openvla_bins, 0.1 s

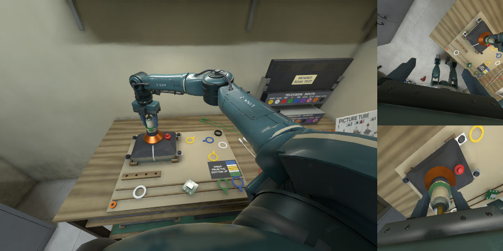R -186 -8 616, 0 78 63, 97 16 -20, 50. L -416 -111 166, 0 78 63, 82 -36 44, 110. Base. Head -34 39. Camera 582, 0 -78 -62

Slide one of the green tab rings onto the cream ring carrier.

128 128 128 128 128 128 144 128 128 128 128 128 128 255 128 128 128 128 128
